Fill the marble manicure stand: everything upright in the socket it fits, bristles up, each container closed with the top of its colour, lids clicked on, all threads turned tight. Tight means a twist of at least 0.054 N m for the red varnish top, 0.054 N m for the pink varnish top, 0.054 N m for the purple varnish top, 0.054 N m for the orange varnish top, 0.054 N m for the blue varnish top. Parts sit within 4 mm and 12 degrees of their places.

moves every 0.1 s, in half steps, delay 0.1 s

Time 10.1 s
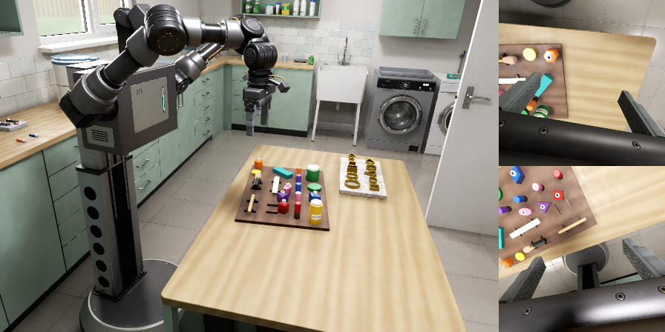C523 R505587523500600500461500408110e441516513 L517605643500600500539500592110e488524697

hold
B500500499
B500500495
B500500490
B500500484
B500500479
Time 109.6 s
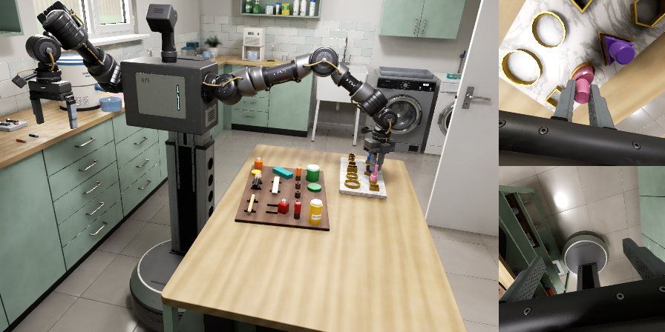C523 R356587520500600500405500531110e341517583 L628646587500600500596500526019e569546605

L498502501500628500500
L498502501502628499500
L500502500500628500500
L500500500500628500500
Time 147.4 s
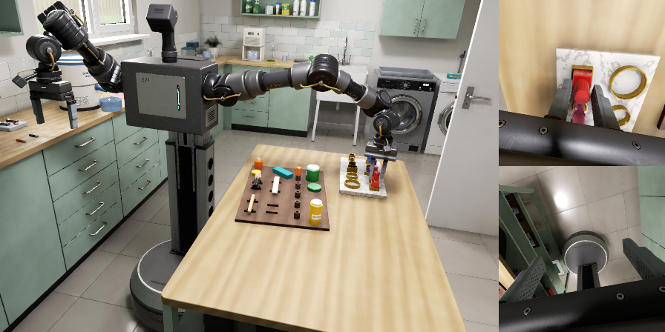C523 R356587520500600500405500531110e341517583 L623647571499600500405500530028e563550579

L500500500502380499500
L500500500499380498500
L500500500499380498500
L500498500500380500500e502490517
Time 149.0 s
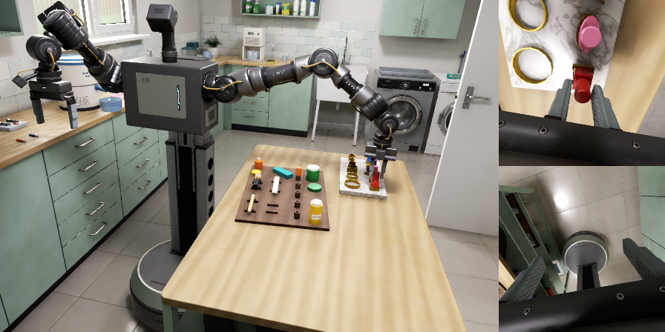C523 R356586520500600500405500531110e341517583 L623647571500600500595500469028e567546596

hold
L498500501500510500500
L500500500500546500500
L500500500500588500500
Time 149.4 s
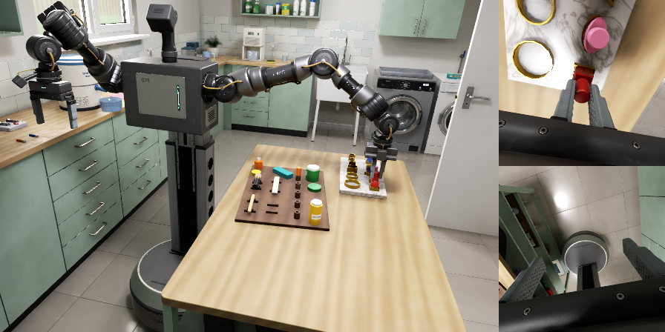C523 R356587520500600500405500531110e341517583 L623647571500600500597500475019e567546596

L500502500500614500500
L498502501500620500500
L498500501500620500500e489492467
L500500500500620500500
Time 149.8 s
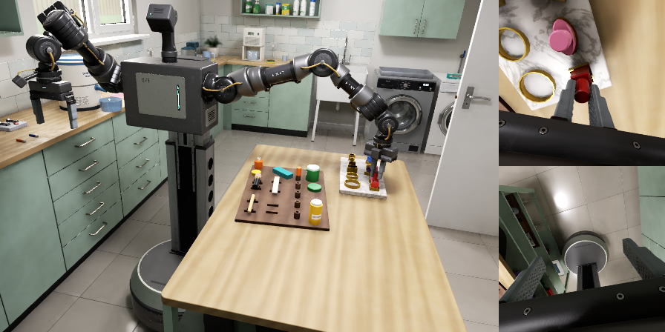C523 R356587520500600500405500531110e341517583 L623647571500600500559500419019e566544592

L500500500500618500500
L500500500500620500500
L500500500500620500500
L500500500500620500500
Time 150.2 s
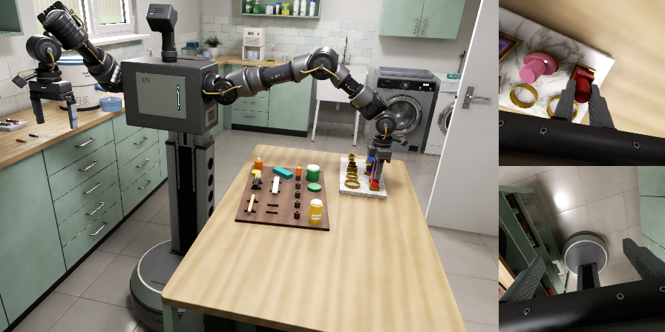C523 R356587520500600500405500531110e341517583 L623647571500600500482500402019e564544587

L500500500500620500500
L500500500500620500500
L500500500498620501500
L500500500498620501500
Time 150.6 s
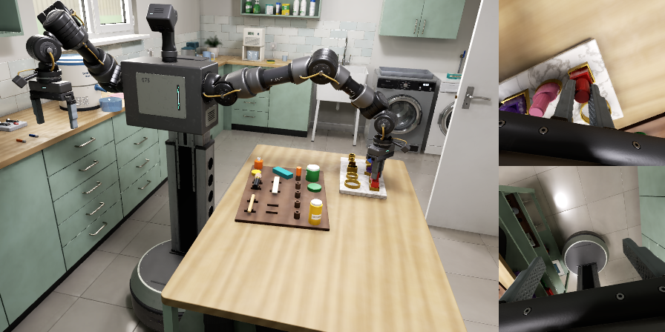C523 R356587520500600500405500531110e341517583 L623647571500600501416501446019e563546582

L500500500498618501500
L499500498500618500500
L499500498500620500500
L499500498500620500500
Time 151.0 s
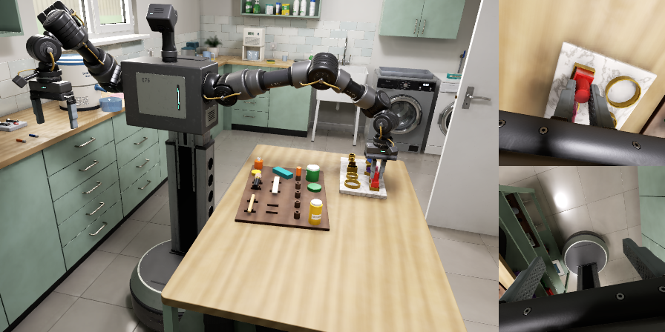C523 R356586520500600500405500531110e341517583 L624647571500600500403500525019e563550578

L500502500500620500500
L500502500500618500500
L500502500500620500500
L500502500500616500500
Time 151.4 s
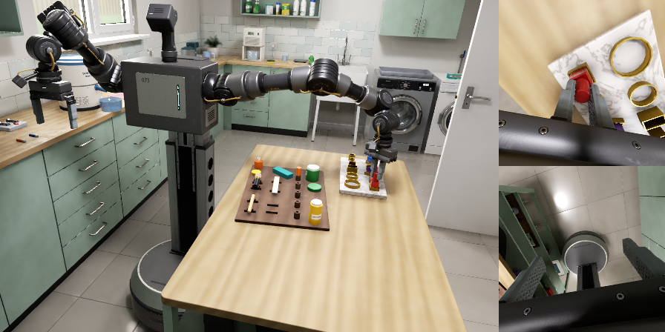C523 R356586520500600500405500531110e341517583 L623647571500600500452500588019e563555575

L500502500500598500500
L500502500500572500500
L500500500500540500500
hold
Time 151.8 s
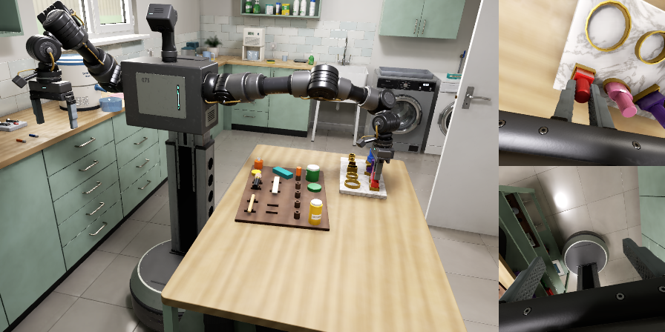C523 R356587520500600500405500531110e341517583 L624647571500600500517500599019e563559573

hold
hold
L500500500500500500510
L500500500500500500509
hold
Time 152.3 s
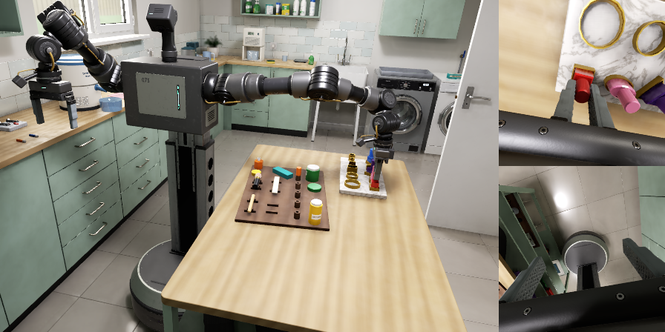C523 R356587520500600500405500531110e341517583 L624647571500600500524500597019e563560573

hold
hold
hold
L498500501500474500500
L500498500500432500500e500490504
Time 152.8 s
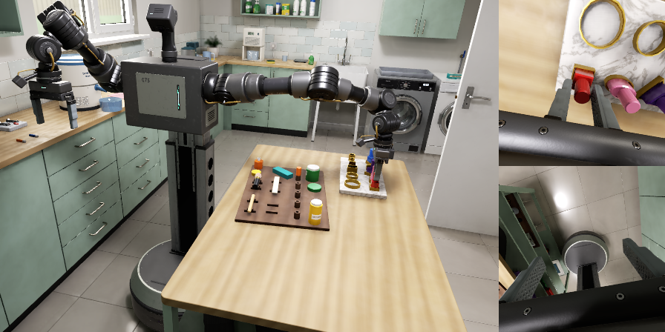C523 R356587520500600500405500531110e341517583 L624647571500600500523500597028e563560574

L500498500500396500500
L500498500500382500500
L498498501500380500500
L498498501500380500500
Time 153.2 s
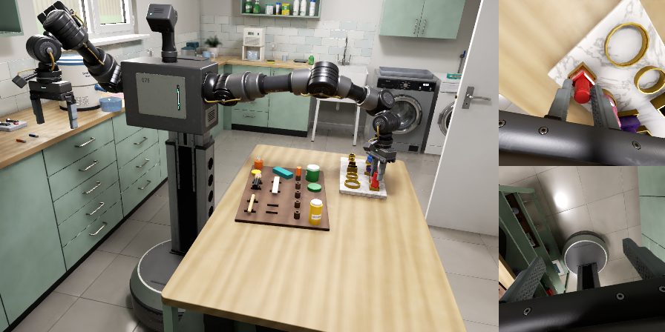C523 R356587520500600500405500531110e341517583 L624647571500600500456500590028e563556575

L498498501500380500500
L500500500500382500500
L500500500499380498500
L500500500500380500500
